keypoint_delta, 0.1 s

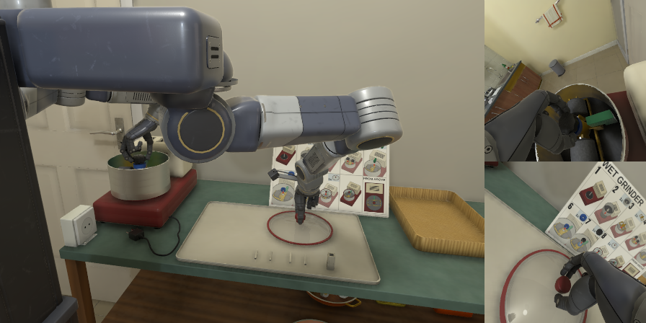R 191 490 898, 0 100 0, 17 0 98, 37, tips 15 21 124, 23 72 125, 6 73 125, -10 40 66, -22 39 60. L -347 338 1019, 0 100 0, 95 0 32, 38, tips 15 -20 124, 24 -73 126, 6 -72 126, -10 -40 66, -21 -39 60. Base. Camera 542, 0 32 95, 100 -1 0

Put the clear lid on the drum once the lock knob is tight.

R501499500500501506498501494t500503500i500496500m500496500r500500500l500500500 L500500500486499486512499514t500496500i500501500m500500499l500500500 B500500500
